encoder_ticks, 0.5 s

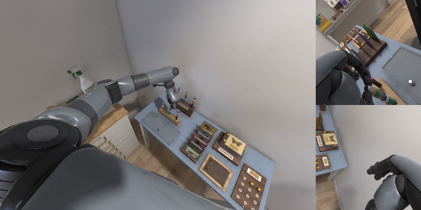R joints 62 138 -79 68 -43 86 112, 253 -681 1362, -25 -12 -96, 93 24 -28, 96, tips 17 -13 122, 29 106 123, 6 107 125, -18 107 121. L joints 55 34 -56 66 102 -83 -93, 572 109 957, 1 -1 -100, 56 83 0, 1, tips 16 -34 107, 25 -56 109, 6 -45 63, -14 -42 57. Torso joints 813. Base. Head 22 53. Camera 119 27 1559, 56 22 -80, 37 -93 0
2750,3621,1149,2822,1559,3027,3323,96,17,-13,122,29,106,123,6,107,125,-18,107,121,2673,2439,1413,2795,3204,1106,992,1,16,-34,107,25,-56,109,6,-45,63,-14,-42,57,813,0,0,2048,2297,2649

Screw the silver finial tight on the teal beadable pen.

2750,3617,1148,2818,1560,3028,3322,96,17,-13,122,29,106,124,6,107,125,-18,107,121,2696,2407,1405,2744,3202,1056,917,0,20,-52,97,24,-39,97,6,-45,63,-13,-42,57,813,0,0,2048,2296,2649
